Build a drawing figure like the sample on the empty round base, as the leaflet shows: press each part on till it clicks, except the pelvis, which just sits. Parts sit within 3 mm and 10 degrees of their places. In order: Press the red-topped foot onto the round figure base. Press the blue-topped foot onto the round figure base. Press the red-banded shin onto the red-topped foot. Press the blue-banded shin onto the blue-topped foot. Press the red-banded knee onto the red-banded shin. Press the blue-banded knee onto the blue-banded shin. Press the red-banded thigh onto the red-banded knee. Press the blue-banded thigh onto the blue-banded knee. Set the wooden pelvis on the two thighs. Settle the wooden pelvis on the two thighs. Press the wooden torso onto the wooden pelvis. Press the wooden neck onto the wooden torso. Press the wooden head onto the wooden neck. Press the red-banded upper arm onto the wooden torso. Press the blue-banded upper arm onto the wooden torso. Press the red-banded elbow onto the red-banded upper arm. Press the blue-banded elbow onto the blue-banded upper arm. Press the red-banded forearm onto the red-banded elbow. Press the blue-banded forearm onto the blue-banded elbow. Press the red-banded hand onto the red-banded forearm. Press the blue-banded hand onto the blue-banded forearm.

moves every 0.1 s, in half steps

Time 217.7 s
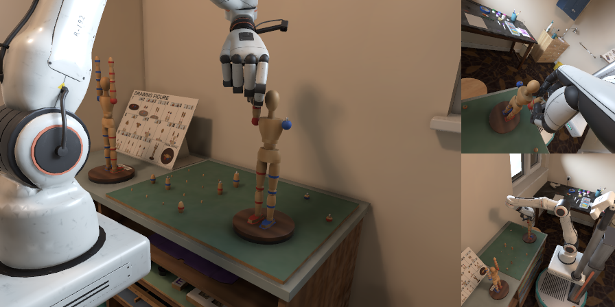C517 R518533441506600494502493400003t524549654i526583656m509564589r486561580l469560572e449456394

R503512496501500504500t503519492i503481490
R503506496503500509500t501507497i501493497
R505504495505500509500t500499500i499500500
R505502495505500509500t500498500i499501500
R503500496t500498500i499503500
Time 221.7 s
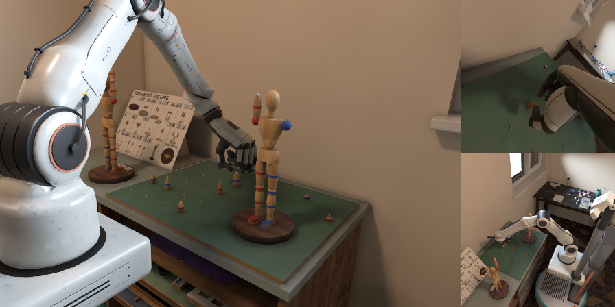C517 R511597503500600500594500466014t525542655i525591657m508562605r486557593l470556584e450476427

R498514498
R498528498
R498532498
R500524498
R500512498
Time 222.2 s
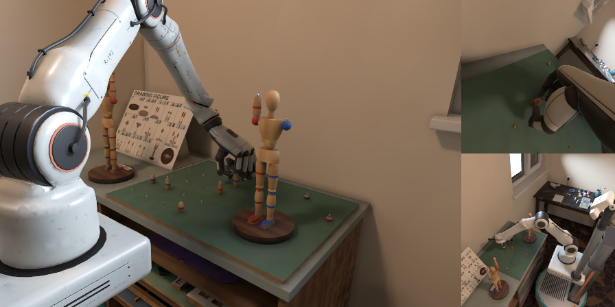C517 R511603503500600500594500466014t525542655i525591657m508562605r486557593l470556584e451479429

R500502498
hold
Rt500503500i500497500
Rt500505500i500495500
Ri500495500
Rt499503500i500495500
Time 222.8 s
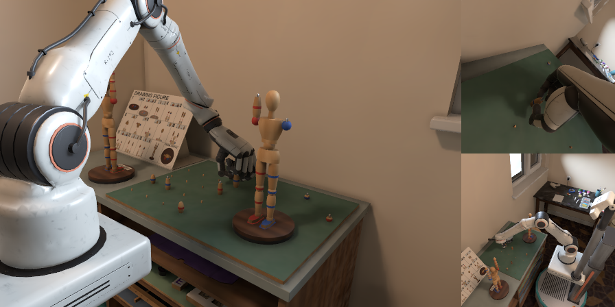C517 R511604503500600500594500466007t525546655i525587657m508562605r486557593l470556584e451479429

Rt500502500i501495500
Rt500502500i501494500
Rt500503500i500494500
Rt500500499i500498499
Rt500503498i500497497m500500498r500500498l500500498
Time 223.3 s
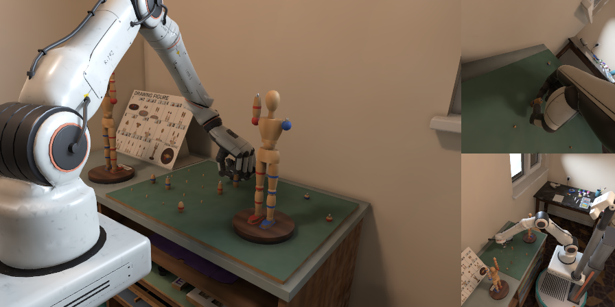C517 R511604503500600500594500466004t524547655i526583657m509562605r486557593l470556584e451479429

Rt501506497i501494496m500500495r500500496l501500496
Rt501507497r500500496
R500492498t501508497i501493497m500500495r500500496l501501496
R500484498m500500496r500500496l501501496
R500476498m500500496r500501496
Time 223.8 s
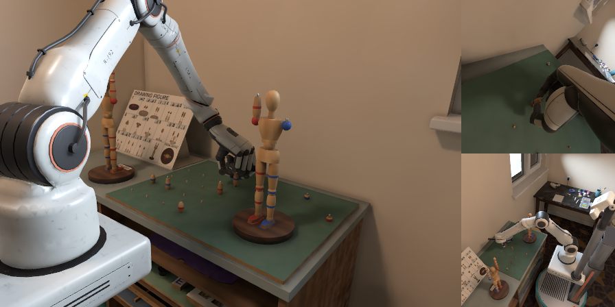C517 R511602503500600500594500466003t524549654i526582657m509562597r486557587l470557578e451479429

R500472498m500500496r500501496l500501497
R500470498m500500496r500501496l500501497
R500472498m500500496r499501496l500501497
R500482498m500500496r499501497l500501497
R500492498
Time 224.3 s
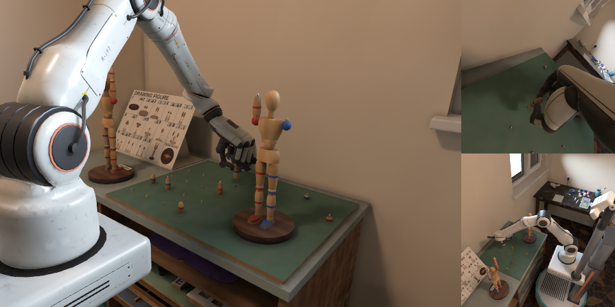C517 R511596503500600500594500466003t524549654i526582657m509562591r486558581l469559573e450476426

Rm500502498r500502498l500501498
hold
R499494496
R501476494500496498500
R504452488500490498500
R509432471500482500500
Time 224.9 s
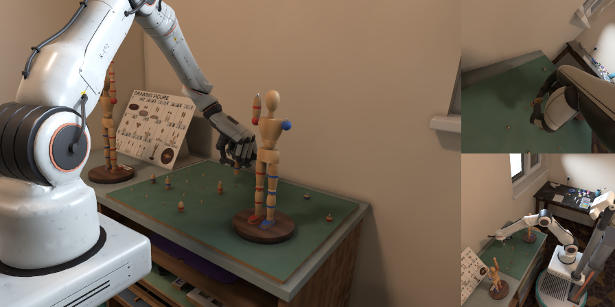C517 R511591502501600500595499470003t524549654i526582657m509564589r486560580l469559572e449473423

R516418452500474500500
R522412441500472500500
R523414437500470500500
R523414435500470500500
R521414435500472500500
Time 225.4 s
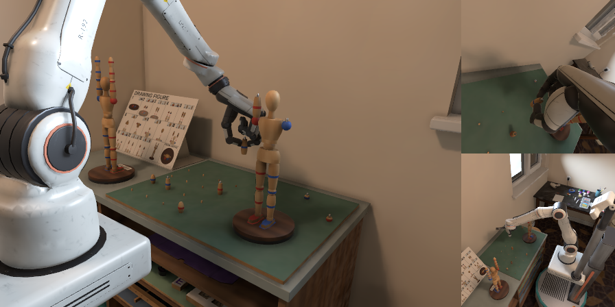C517 R516568487501600501600499497003t524549654i526582657m509564589r486560580l469559572e444457398

R523414435498472500500
R523414435498472500500
R523414437500472500500
R523414437500470500500
R523414435500470500500
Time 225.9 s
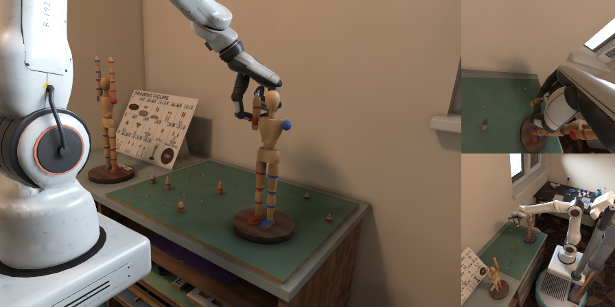C517 R522547471501600501598499522003t524549654i526582657m509564589r486560580l469559572e435450374

R523412435498470500500
R521414437498470502500
R523414437500470502500
R523412435500470500500
R523412435500470500500
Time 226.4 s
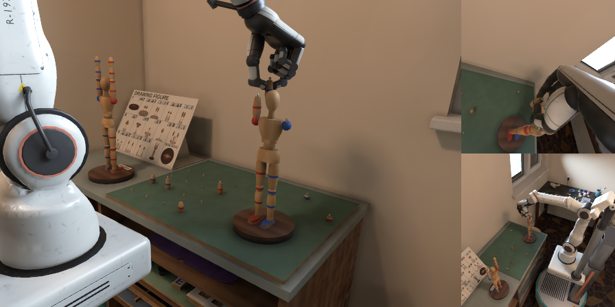C517 R528521451501600502586498552003t524549654i526582657m509564589r486560580l469559572e424450361

R523414435498470500500
R525420435498470500500
R526438429500470502500
R529468424500470502500
R521528445498470502500
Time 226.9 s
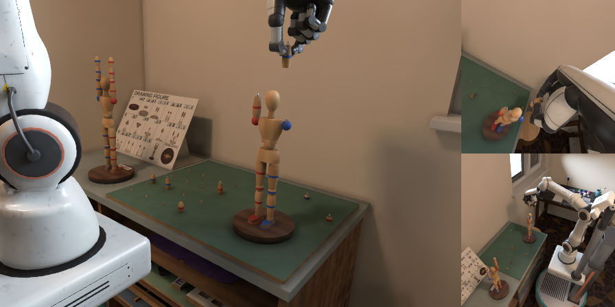C517 R535503432502600502567497574003t524549654i526582657m509564589r486560580l469559572e421450362

R511582471498472502500
R504604490498472502500
R500596498500476502500
R498574500500486502500
R498548498
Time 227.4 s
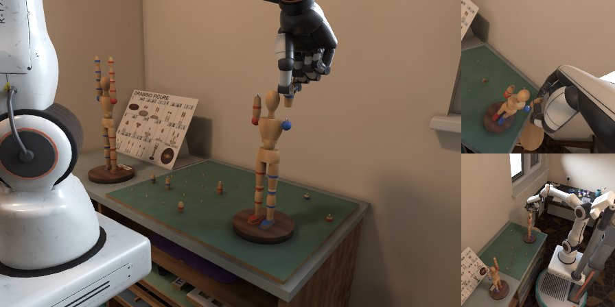C517 R537525429500600502548498588003t524549654i526582657m509564589r486560579l469559572e427449365

R498522498
R498506500
R498500500
hold
hold
R498498500500498498500
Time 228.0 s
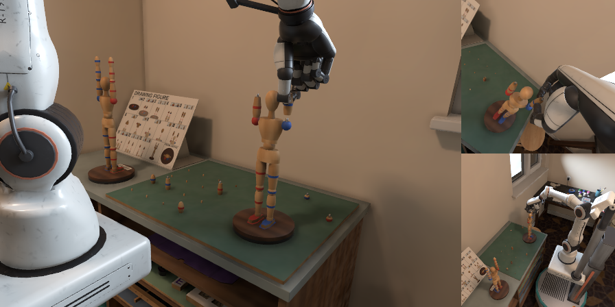C517 R537528429500600502548498588003t524549654i526582657m509564589r486560579l469559572e428449365

R498500500
R500504500500500498500
R500508500500502498500
R500506500
R500504500
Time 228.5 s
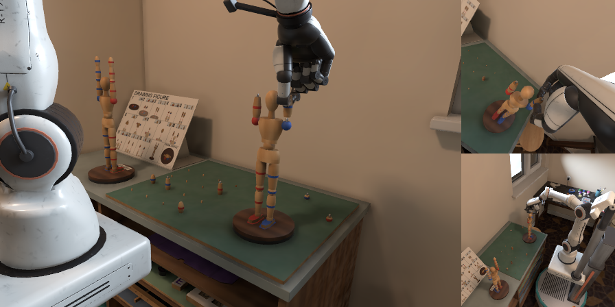C517 R537530429502600502548497588003t524549654i526582657m509564589r486560579l469559572e427449365

R500506498
R498508498
R498508500
hold
R500502500
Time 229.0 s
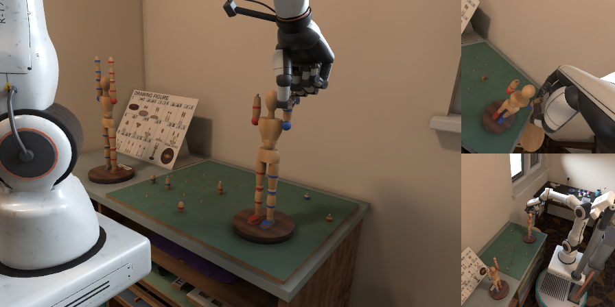C517 R537532429502600502548497588003t524549654i526582657m509564589r486560579l469559572e427449365

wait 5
R498500500
hold
hold
hold
R500500498505500507500t502513494i503487493m500499501r499501501l501499502
R502500498508500512500t502521490i504479488m500499502
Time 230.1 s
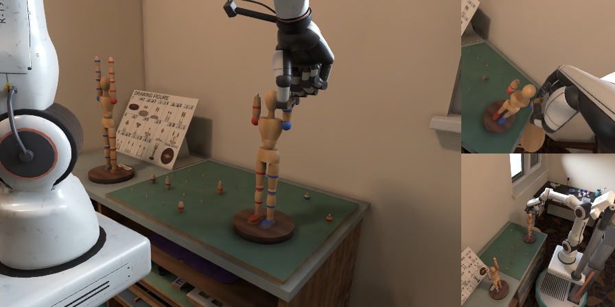C517 R536532429500600503548497588003t524549654i526582657m509564590r486560580l469559572e428449366

R505504497t503525487i505476485m500500501l500500501
R502508498502500502500m500500499r500501499
R498512500i503475484l500501499
R498516500m500500499
R498520500t505525487i505475485r500500499
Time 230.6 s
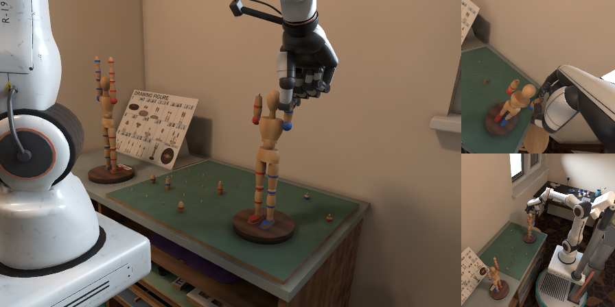C517 R537532429497600506548496587003t523549654i526582657m509563590r486561580l468560573e430449366

R498524500
hold
R496522499
hold
hold
R494516501496500499500t503513495i503487494
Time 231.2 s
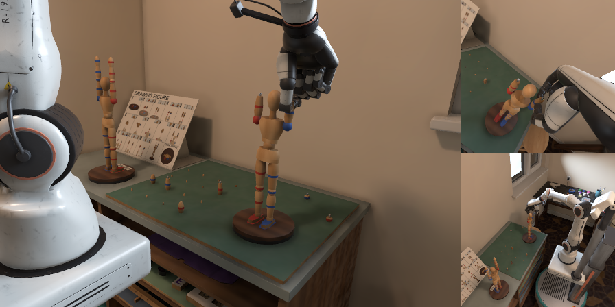C517 R537533429498600506548496587003t523549654i526582657m509564589r486561580l468560572e430449366

R493510503495500495500t499500500i500499500
R493506503495500493500t500499500i500501500
R494502501495500493500t500498500i499502500
Rt500498500i499502500
R498496500t500497500i499503500
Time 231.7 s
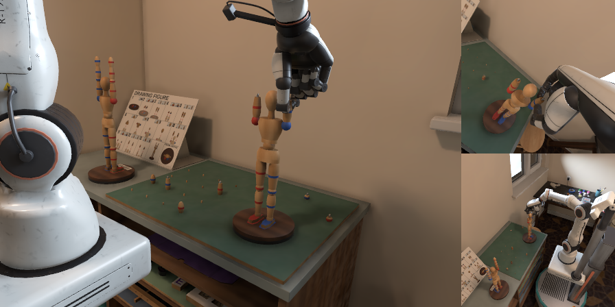C517 R536533429502600502548497588007t522546654i525585657m509564589r486561580l468560572e427450365

Rt501494500i499508499m500499506r500497504l501497503
Ri499507500m500498510r500496505l500498504
Rt501498501m500498511r500498509l501497508
R500496500m500500508r500499506l501500505
R500476500m500500505l501500503
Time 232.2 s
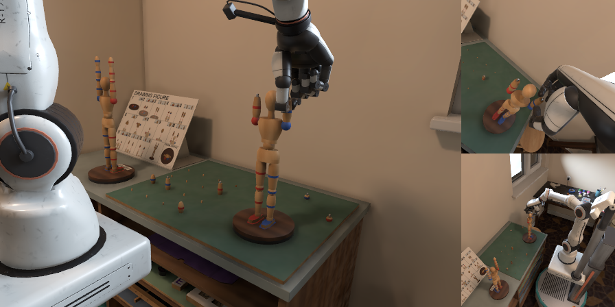C517 R536533429502600502548497588014t523541655i524592657m509561602r486557588l469556580e427449365

R502452500t501505500i501497500m500501504r500500505l501499505
R514432502498498500500t501506500i501495500r500500505
R533428510t501504500i501494500
R566454519500496502500t500502500i500495500
R593484526500494502500t500501500
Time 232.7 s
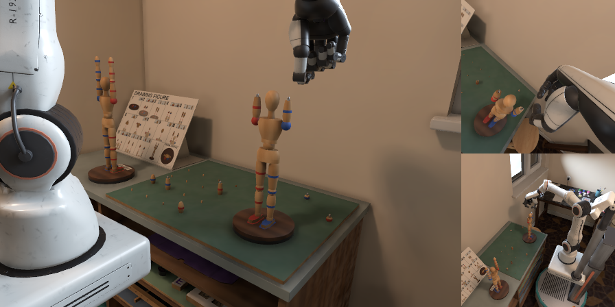C517 R544517431502600502547497588006t525547655i525586657m509562605r486557594l470555585e434450367

R605502528500494502500t500502500
R607504528500496500500t500502498i501495497m500500499r500500499l500500499
R603514527502496498500t500501500i500499500m500500501r500499500l501500500
R597530525503494496500m500500501r500500501
R585552523m500500501r500500501
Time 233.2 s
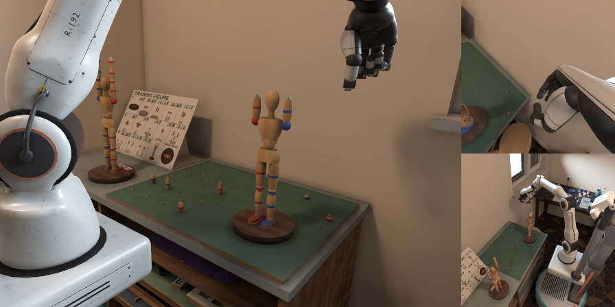C517 R575522439500600501541499591003t525549655i525584657m509562606r486557594l470555585e464457376

R570572518500496498500
R551590513500494498500
R535600508503496496500
R517606505503496496500
R506606501501496496500
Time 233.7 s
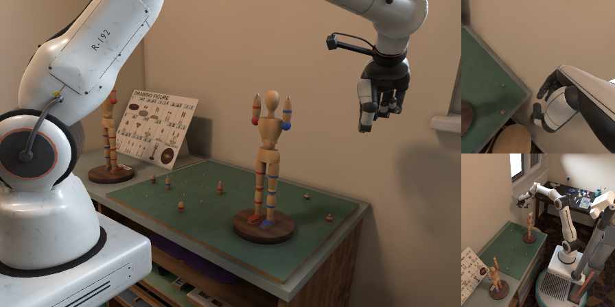C517 R586548442500600501536499593003t525549655i525584657m509562606r486557594l470555585e480466381

R500606500500496498500
R496608499500494498500
R494610501500494498500
R487606504500496498500
R474598510500496498500
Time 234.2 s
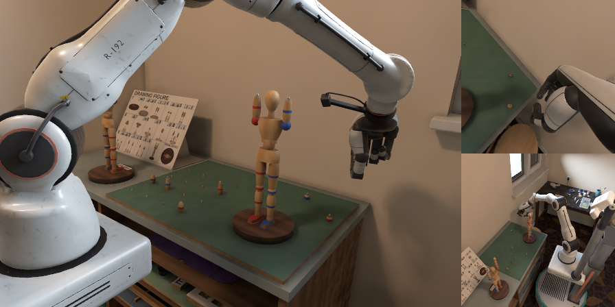C517 R585578443500600500532500595003t525549655i525584657m509562606r486557594l470555585e487473383

R461590516500496498500
R452578518500496498500
R452570518500496500500
R470556511
R488542502500498498500
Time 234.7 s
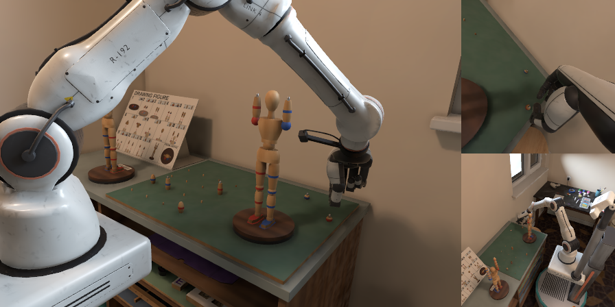C517 R576597448500600500529500596003t525549655i525584657m509562606r486557594l470555585e489475386

R496522499
R498508500
hold
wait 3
R498496500
hold
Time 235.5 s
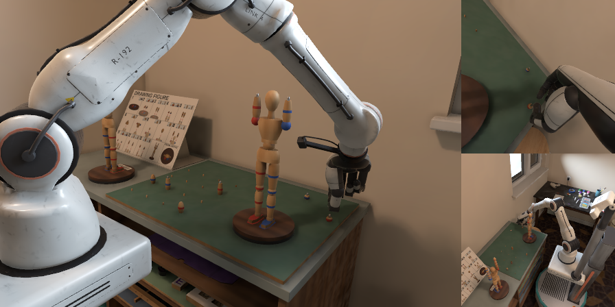C517 R575599448501600500528499596003t525549655i525584657m509562606r486557594l470555585e490476387

hold
hold
R496514497
R497528495502500502500
R497532495
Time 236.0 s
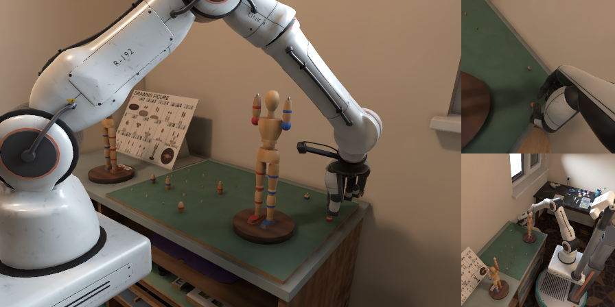C517 R575603447500600501528499596003t525549655i525584657m509562606r486557594l470555585e491478387

R499524496
R498512498
hold
hold
Rt500503500i501497500
Rt500505500i501494500
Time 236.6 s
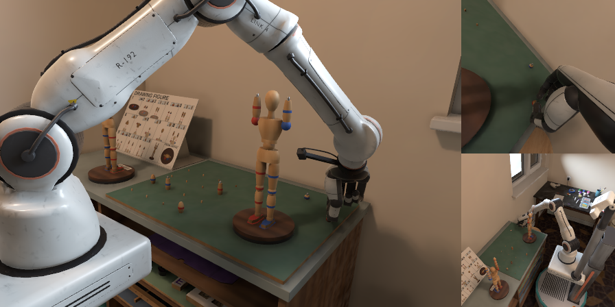C517 R575606447500600501528499596001t525550655i526583657m509562606r486557594l470555585e493479387

Rt500505500
Rt500504500i500494500
Rt499503500i500494500
Rt499503500
Rt500504500i500499499
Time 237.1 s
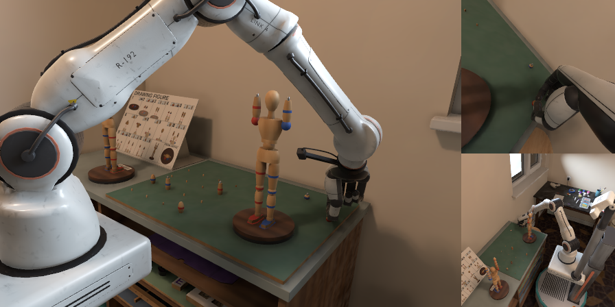C517 R575606447500600501528499596000t524555655i526576658m509562606r486557594l470555585e493479387

R498494500t501502498i501497497m500500499r500500499l500500499
R498486500t501503497i501495497m500500496r500500496l500501497
R498476500m500499495l500500496
R498470498t501505498i501494498m500500495r500500496l501500496
R498468498t501506497m500500495r500500496l501501496
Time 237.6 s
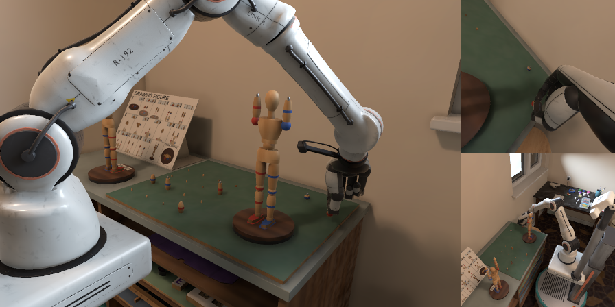C517 R575601447500600501528499596000t524555655i527575657m509562600r486557589l470556580e491477387

R498472500t501505498i501496498m500500495r500500496
R498482500i500497498m500500496r500501496l500501497
Rm500500496r500501496l500501497
Rm500501497
Rr499502498l500501498
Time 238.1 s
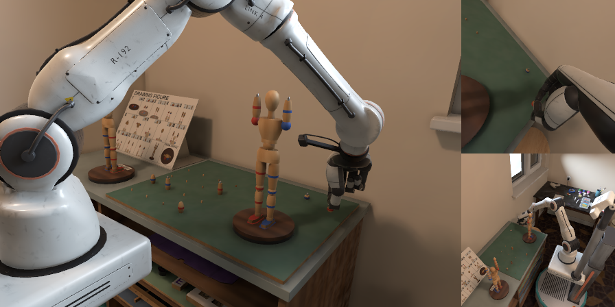C517 R575598447500600501528499596000t525555655i526575657m510562593r486558584l470558576e490476386

R498494500
R498476500
R498452500
R498426500500498500500
R498406500500496500500
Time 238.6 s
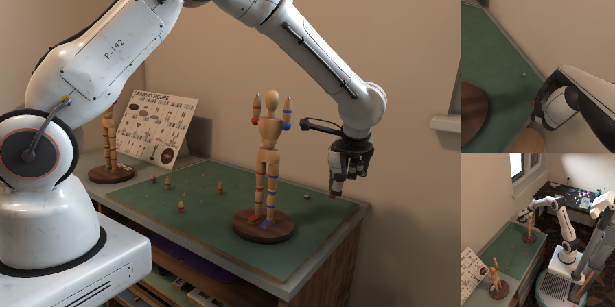C517 R575586447500600501527499596000t525555655i526575657m510563593r486559583l469558575e486472385

R498396500500496500500i501496498m500500499r500501499
R498394498500496500500t501506497i501495497m500501498r500502498l500501499
R498394498t501507497i501494497m500501497r500501497l500501498
R498392500500496502500t501507496r500501498
R494392499500496502500t501508496i502493496r500501498
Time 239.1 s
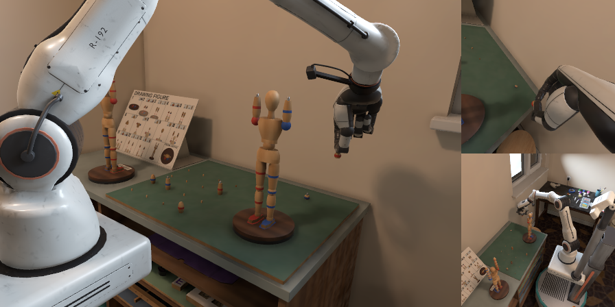C517 R575557447501600502524498597000t525555655i526575657m510564590r486561580l469559573e478465382

R486394498500496502500m500500499
R472396495500496500500
R456402495500496500500
R437412491500496502500
R425426489500496502500
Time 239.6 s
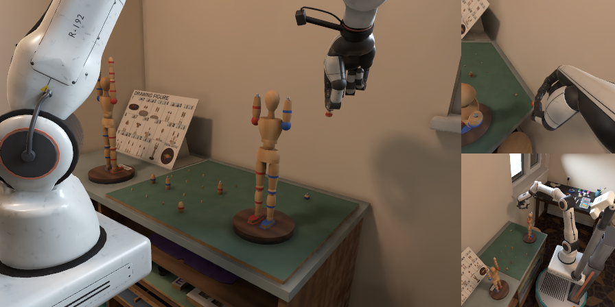C517 R564532446502600502521498598000t525555655i527575657m510564589r486561580l469559573e465458378

R413438487500496502500
R405446488500496502500
R403454488500496502500
R401456487499496504500
R401456485499496504500
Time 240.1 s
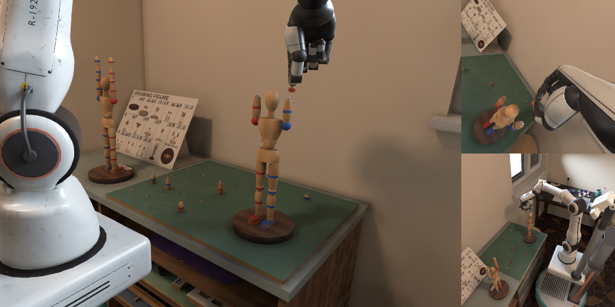C517 R538518443502600503518497598000t525555655i527575657m510564589r486561580l469559573e442450371

R403458486500494502500
R411474489
R422494491499496504500
R454516494
R484530497
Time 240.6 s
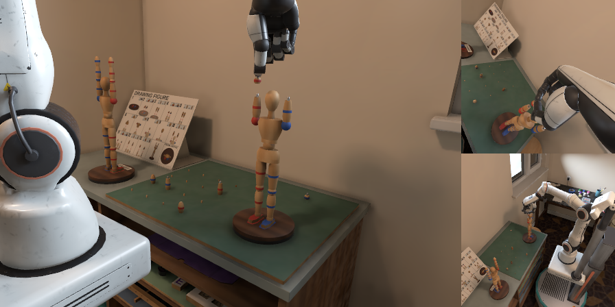C517 R520515440502600503515497599000t525555655i527575657m510564589r486561580l469559573e424450364

R498524500
R500508500t501506497i500495498l500500499
hold
Rt501504497i500497498m500500501l501500501
Rt501504498m500500502r500499501
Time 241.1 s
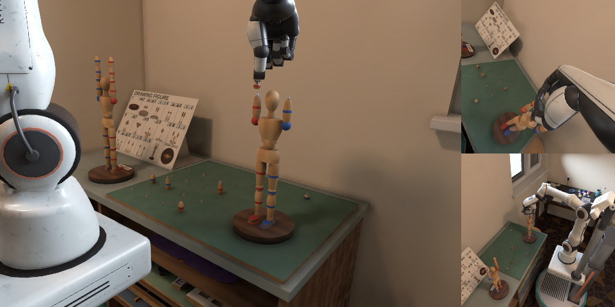C517 R520518440501600503515497599000t525555655i527575657m510564590r486561580l469559572e425450364

Rr500499502l501499502
R500500498m500500502
R500502498
hold
R500500500
hold
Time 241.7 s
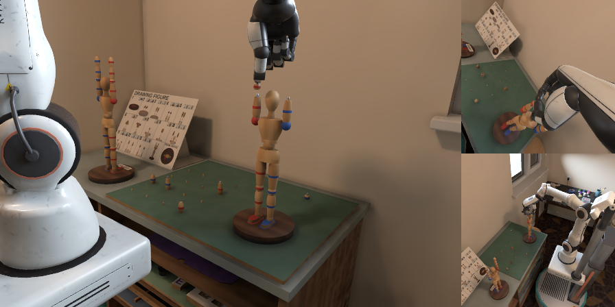C517 R520518440501600503515497599000t525555655i527575657m510564592r486560581l469558574e425450364

hold
R500502500502500498500
R502506502503500496500
R502506500503500496500
R500504500
R498504498
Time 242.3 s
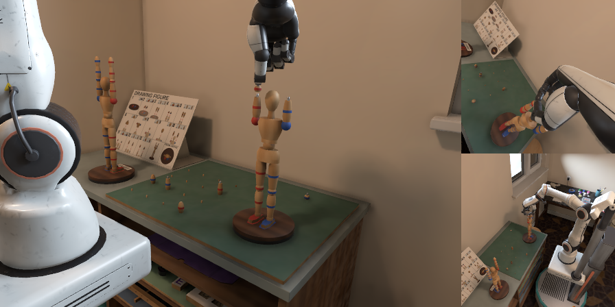C517 R520519441503600504515495599000t525555655i527575657m510564592r486560581l469558574e424450364

R498506500
R500508500
R500508500
hold
hold
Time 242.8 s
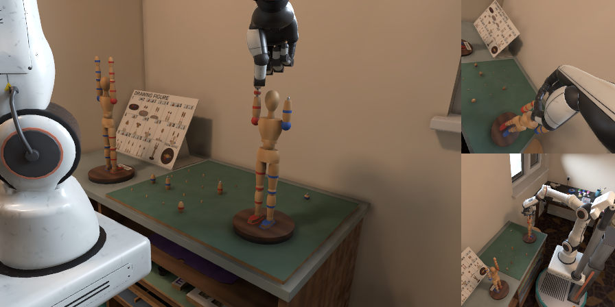C517 R520521441503600504515495599000t525555655i527575657m510564592r486560581l469558574e424450364

R500500498
hold
Rt501506497i500496498m500499501r500500501l501500501
R498498500498500498500t502509495i501492496
R498500502497500495500t502513493i502489494m499500500r499500500
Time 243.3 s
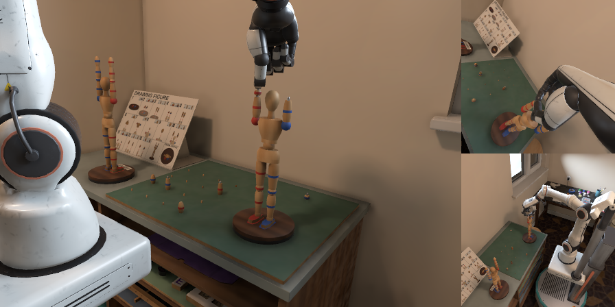C517 R520521441503600504515495599000t525555655i526575657m510563593r486560582l469558574e424450364

R498504502497500495500m500501498r499500498l500501499
R498508498m500501497r500501497l500501498
R498510498
R500514498t503514493i503487493
R500518498t503517491i503485491
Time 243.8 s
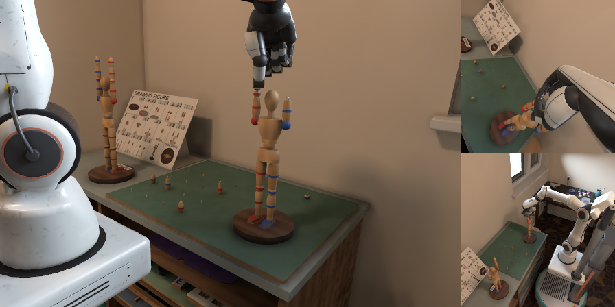C517 R520522441506600503515496599000t525555654i527575657m509564590r486561580l469559573e423450363

R500520498t503519490i503483490m500500499
R500520498t502521488i501480488
Rt503523487i504478485
Rt504525486i505476484
hold
Rt503519490i504481489
